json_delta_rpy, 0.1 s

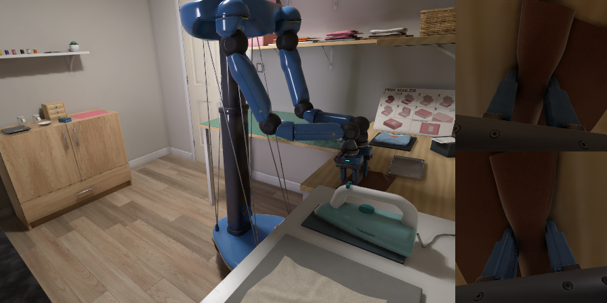R 532 -36 817, 10 0 -99, -99 -1 -10, 37. L 537 82 816, 10 0 -99, 99 1 10, 36. Base. Camera 831 -1129 1380, -63 69 -36, 76 65 -6

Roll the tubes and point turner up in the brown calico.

{"right": {"position": {"x": 0.0, "y": 0.0, "z": -0.4}, "grip": 0.35}, "left": {"rotation": {"roll": 0.0, "pitch": 0.1, "yaw": 0.0}, "grip": 0.34}}
